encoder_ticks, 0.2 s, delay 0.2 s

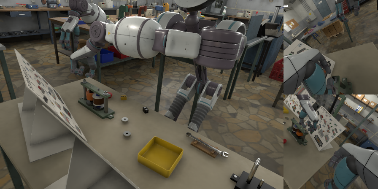R joints 15 78 43 116 90 -81 -1, 571 -530 203, 0 0 -100, 94 34 0, 44, tips 21 26 153, 30 90 154, 6 91 155. L joints 132 17 -94 98 84 -53 23, 693 -228 138, 1 0 -100, -46 89 0, 6, tips 24 -40 133, 27 -77 135, 9 -55 93. Torso joints 349. Base. Camera 1152 532 514, -67 -57 -47, -67 74 7
2221,2932,2540,3363,3075,1131,2039,44,21,26,153,30,90,154,6,91,155,3552,2236,976,3160,3009,1450,2314,6,24,-40,133,27,-77,135,9,-55,93,349,0,0,2048

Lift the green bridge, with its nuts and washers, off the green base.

2220,2932,2539,3363,3075,1132,2039,44,21,26,153,30,90,154,6,90,155,3508,2231,1023,3104,3143,1434,2029,5,24,-40,133,26,-77,135,9,-55,93,350,0,0,2048
